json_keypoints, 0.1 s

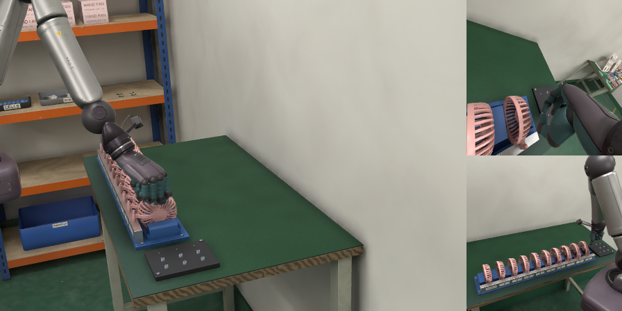R 364 -291 874, 0 0 -100, 41 -91 0, 0, tips 18 36 107, 20 52 108, 6 43 68, -10 40 61, -20 38 56. Base. Camera -249 -1376 1408, 58 74 -32, 77 -63 -5
{"arm": {"points": [363.4, -291.2, 994.0, 359.6, -281.9, 874.0, 367.8, -300.2, 874.0], "thumb": [17.6, 35.7, 106.7], "index": [19.5, 52.3, 108.3], "middle": [6.4, 43.4, 68.0], "ring": [-9.6, 40.3, 61.1], "little": [-20.0, 38.3, 56.0]}, "base": [0.0, 0.0, 0.000]}

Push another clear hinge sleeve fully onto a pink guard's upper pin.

{"arm": {"points": [367.0, -224.6, 1009.9, 362.6, -213.9, 890.1, 370.8, -232.2, 889.8], "thumb": [18.4, 39.3, 104.6], "index": [20.0, 48.7, 106.2], "middle": [6.4, 43.5, 68.3], "ring": [-9.8, 40.4, 60.6], "little": [-19.7, 38.9, 56.0]}}
